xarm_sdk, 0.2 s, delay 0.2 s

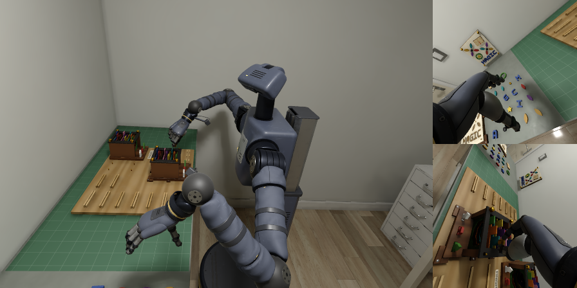R 430 -230 177, 34 -12 -93, 41 91 3, 3, tips 15 35 124, 16 61 125, 7 45 65, -11 42 58, -22 41 53. L 407 455 246, 0 0 -100, -100 0 0, 96, tips 15 12 123, 21 -106 124, 4 -106 125, -13 -107 122, -28 -104 102. Base. Camera 306 902 784, -7 -88 -46, -100 4 7
right.set_servo_cartesian([430.0, -230.2, 177.4, 177.9, 20.9, 154.9])
right.set_gripper_position(25)
right.move_thumb(15.3, 35.1, 124.0)
right.move_index(15.5, 60.9, 124.8)
right.move_middle(6.6, 44.8, 64.7)
right.move_ring(-10.5, 42.3, 57.6)
right.move_little(-21.8, 41.3, 52.6)
left.set_servo_cartesian([406.7, 454.9, 245.7, 180.0, -0.1, -90.0])
left.set_gripper_position(850)
left.move_thumb(15.0, 12.0, 123.1)
left.move_index(21.1, -105.6, 124.2)
left.move_middle(4.0, -106.2, 125.3)
left.move_ring(-12.6, -106.9, 121.5)
left.move_little(-28.1, -104.4, 102.2)
base.move(0.0, 0.0, 0.0)

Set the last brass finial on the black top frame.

right.set_servo_cartesian([409.0, -257.9, 167.9, 177.7, 21.2, 164.5])
right.set_gripper_position(0)
right.move_thumb(16.3, 42.5, 122.0)
right.move_index(17.0, 53.9, 123.2)
right.move_middle(6.6, 44.8, 63.1)
right.move_ring(-10.5, 43.3, 56.2)
right.move_little(-21.8, 41.3, 51.7)
left.set_servo_cartesian([406.9, 455.0, 245.6, 180.0, 0.0, -90.0])
